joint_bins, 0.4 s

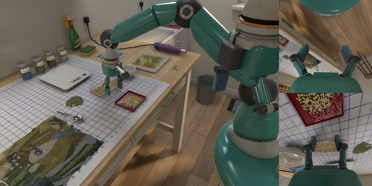R joints 28 33 75 -23 60 40, 508 -498 30, 4 -7 -100, 86 52 0, 56. L joints -53 15 89 -12 92 54, 304 -12 285, 0 0 -100, 0 100 0, 96. Torso joints 529. Camera 523 220 527, -14 -79 -60, -98 21 -4

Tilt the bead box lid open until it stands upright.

129 130 125 128 128 127 103 128 128 128 128 128 128 255 128
